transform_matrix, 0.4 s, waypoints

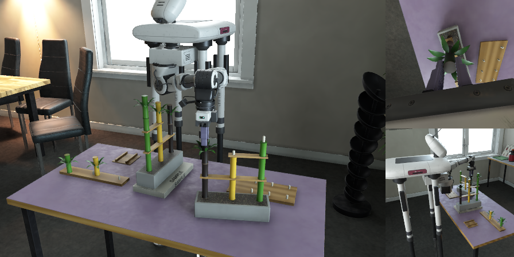R 698 434 299, 0 0 -100, -97 -25 0, 22. Base. Camera 1712 898 761, -84 -42 -35, -45 89 -1
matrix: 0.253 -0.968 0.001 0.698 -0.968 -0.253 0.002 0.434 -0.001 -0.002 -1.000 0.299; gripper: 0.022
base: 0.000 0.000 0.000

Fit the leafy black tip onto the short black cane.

matrix: 0.253 -0.968 0.000 0.698 -0.968 -0.253 -0.001 0.434 0.001 0.000 -1.000 0.298; gripper: 0.035
